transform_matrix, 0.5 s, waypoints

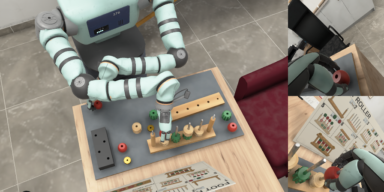R 643 -1 123, -1 -3 -100, 85 -52 1, 30, tips 12 18 105, 18 60 105, 3 62 106. L 357 -181 41, 0 0 -100, -32 95 -1, 36, tips 13 -15 104, 18 -63 106, 3 -64 105. Camera 990 -202 1077, -47 18 -86, 43 90 -5
right matrix: 0.525 0.851 -0.006 0.643 0.851 -0.525 -0.030 -0.001 -0.028 0.011 -1.000 0.123; gripper: 0.030; thumb: 0.012 0.018 0.105; index: 0.018 0.060 0.105; middle: 0.003 0.062 0.106
left matrix: -0.948 -0.317 0.004 0.357 -0.317 0.948 -0.004 -0.181 -0.002 -0.005 -1.000 0.041; gripper: 0.036; thumb: 0.013 -0.015 0.104; index: 0.018 -0.063 0.106; middle: 0.003 -0.064 0.105

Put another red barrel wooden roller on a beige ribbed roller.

right matrix: 0.525 0.851 -0.006 0.643 0.851 -0.525 -0.030 -0.001 -0.028 0.011 -1.000 0.088; gripper: 0.037; thumb: 0.012 0.014 0.105; index: 0.018 0.063 0.105; middle: 0.003 0.065 0.106
left matrix: -0.948 -0.318 0.004 0.357 -0.318 0.948 -0.004 -0.181 -0.002 -0.005 -1.000 0.034; gripper: 0.016; thumb: 0.014 -0.030 0.102; index: 0.017 -0.054 0.104; middle: 0.004 -0.059 0.104
